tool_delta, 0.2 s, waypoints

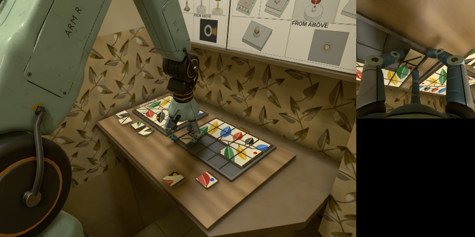R -16 450 645, -2 99 15, -63 -13 77, 56, tips 0 -36 147, 31 18 146, -32 18 147. Base. Camera 1294, -5 51 86, 100 9 0

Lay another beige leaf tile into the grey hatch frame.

R503510490500500500499t500501500i500500500m500500500 B499500500
